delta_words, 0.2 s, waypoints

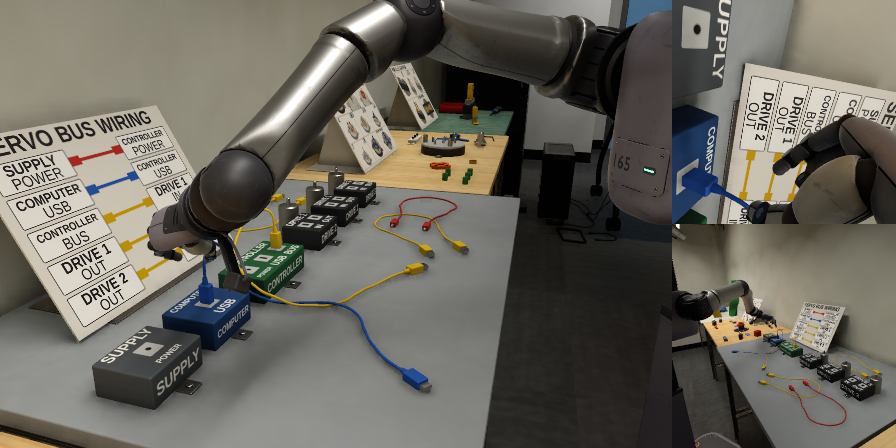R -184 263 674, 6 65 76, -100 1 7, 16, tips 12 19 104, 12 59 106, 5 37 62, -8 34 55. Base. Camera 1209, 0 31 95, 100 0 0

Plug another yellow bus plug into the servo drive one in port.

R right 25 up 27 away 17 tipaway 1 ccw 19 tipright 3 open 1t500499500i500500500m500500501r500500499 B500500500
